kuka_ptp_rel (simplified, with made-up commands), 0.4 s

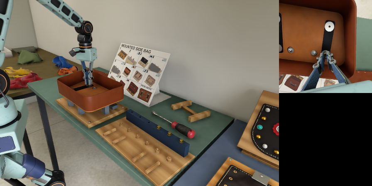R joints -51 22 -18 106 8 54 164, 398 271 106, -1 0 -100, -71 70 1, 10. Torso joints 320. Base. Camera 276 -727 477, 36 84 -41, 92 -39 2

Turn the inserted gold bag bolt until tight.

PTP_REL {A1 -0.03, A2 0.00, A3 -0.01, A4 0.01, A5 0.01, A6 0.00, A7 0.19}
GRIP(25.0)
